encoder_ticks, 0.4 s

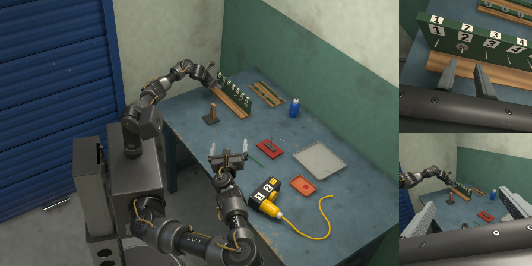R joints 125 48 -107 144 0 -21 -84, 400 -19 448, 34 94 -7, 90 -30 31, 110. L joints 34 64 -2 53 -54 -24 -119, 576 794 91, 66 26 -71, 36 -93 0, 31. Torso joints 684. Base. Camera 42 -1031 1531, 17 70 -69, 98 -21 3
3465,2590,830,3684,2047,1803,1096,110,2436,2775,2020,2654,1434,1770,689,31,684,0,0,2048

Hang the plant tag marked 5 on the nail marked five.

3466,2589,830,3686,2046,1801,1098,110,2325,2734,2076,2928,1437,1640,858,31,684,0,0,2048
